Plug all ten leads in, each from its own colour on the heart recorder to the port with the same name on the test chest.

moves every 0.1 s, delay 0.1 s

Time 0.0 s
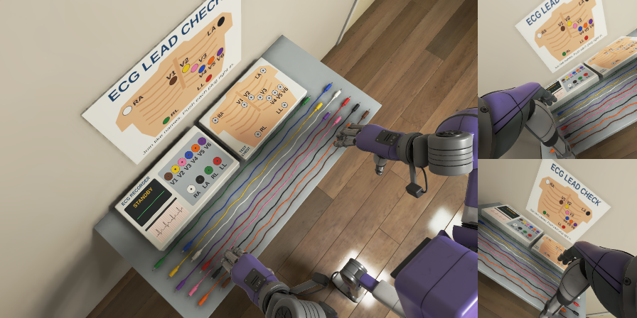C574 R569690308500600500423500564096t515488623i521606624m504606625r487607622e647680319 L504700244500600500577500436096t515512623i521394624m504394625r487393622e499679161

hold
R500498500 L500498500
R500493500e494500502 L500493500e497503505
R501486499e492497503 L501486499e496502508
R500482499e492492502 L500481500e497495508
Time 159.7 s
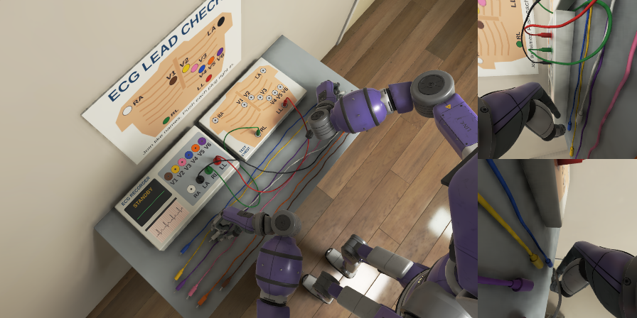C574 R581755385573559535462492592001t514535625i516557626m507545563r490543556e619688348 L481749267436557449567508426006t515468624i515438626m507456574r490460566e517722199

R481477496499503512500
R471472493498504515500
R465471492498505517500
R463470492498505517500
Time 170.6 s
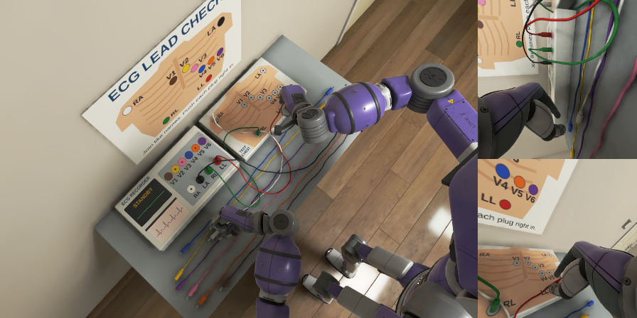C574 R533731362490597520488479597006t515532624i516562625m506544575r490540566e612681348 L480749268436557449567508426006t515468624i515438626m507456574r490460566e517721200

R543501502506492483500 L499500500
R543506502506492483500
R542510502505492484500e525493505 L499500501
R542511501505492484500
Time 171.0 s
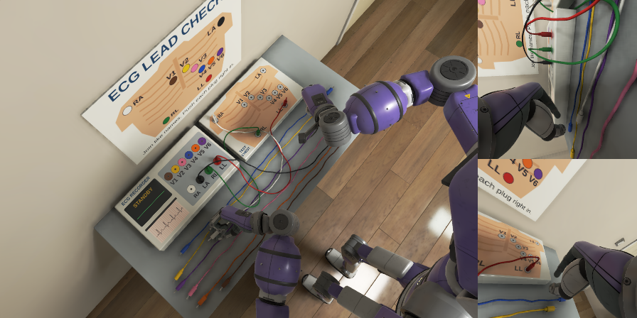C574 R552732363510595529470475592006t515532624i516562625m506544575r490540566e623678351 L479749268436557449567508426006t515468624i515438626m507456574r490460566e517721200

R543511501506492484500
R543511501506492484500
R543511502506492484500 L499500500
R542511502506492484500 L499500501
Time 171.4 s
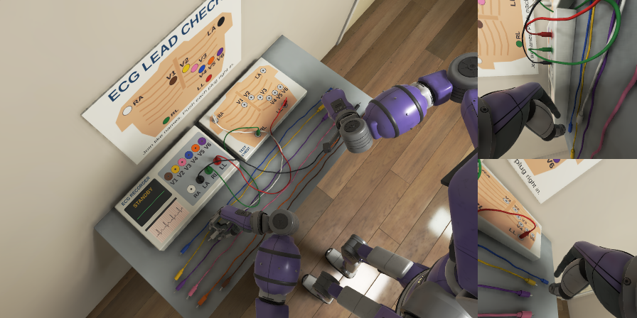C574 R572737364528587540453476585006t515532624i516562625m506544575r490540566e635677352 L479749268436557449567508426006t515468624i515438626m507456574r490460566e517721200

R543512501506492484500e524497498 L499500501
R542512501506492484500
R540511501506492485500 L499500500
R540513501506492484500
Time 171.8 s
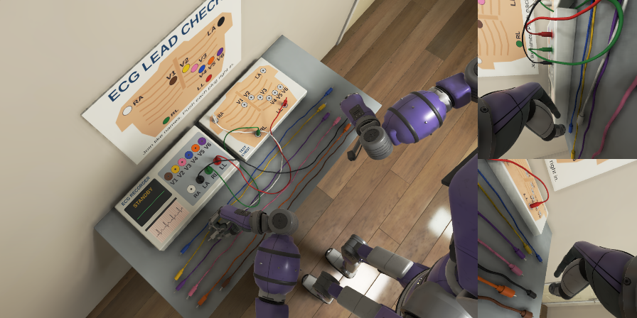C574 R591741365542574552438482576006t515532625i516562625m506544575r490540566e646676351 L479749268436557449567508426006t515468624i515438626m507456574r490460566e517721200

R531515500505493485500 L499500501499500500500
R519517500505493486500
R509514500504495490500
R502510499502497494500 L499500500
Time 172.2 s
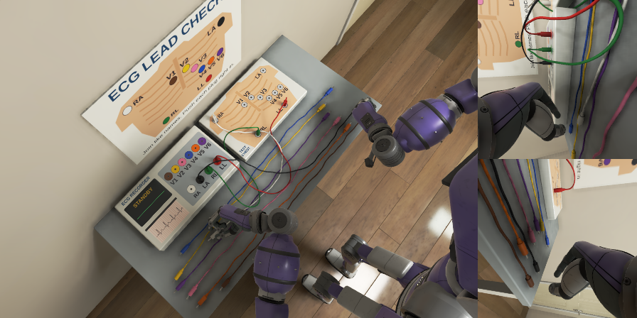C574 R603747366550560563427491567006t515532625i516562625m506544575r490540566e652678350 L478749268436557448567508426006t515468624i515438626m507456574r490460566e517721201

R500505500501499497500
R500502500
hold
hold
hold
